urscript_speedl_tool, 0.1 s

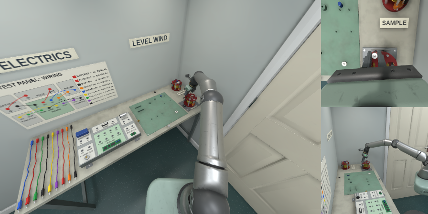R 237 616 782, -22 94 26, 78 1 62, 16. Head 2 45. Camera 719, 0 71 70, 100 0 0

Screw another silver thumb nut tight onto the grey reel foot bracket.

speedl(in_tool([0.000, -0.004, 0.000, -0.27, 0.00, 0.85]), a=5)
rq_move(254)
set_head([0.00, 0.00])
